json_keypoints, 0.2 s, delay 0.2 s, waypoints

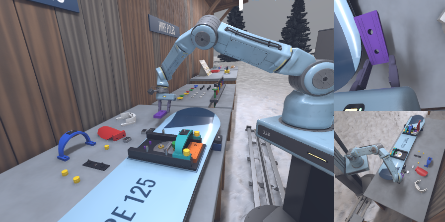R 523 -410 68, 23 24 -94, 76 -65 2, 39. Base. Camera 715 425 325, -25 -92 -30, -96 28 -7
{"arm": {"points": [495.0, -438.2, 181.4, 500.4, -390.7, 67.6, 545.1, -428.6, 68.9]}, "base": [0.0, 0.0, 0.000]}

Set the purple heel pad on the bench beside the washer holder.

{"arm": {"points": [513.2, -415.4, 211.3, 514.4, -377.3, 94.7, 558.5, -402.4, 98.1]}, "base": [-0.1, -0.1, -0.001]}
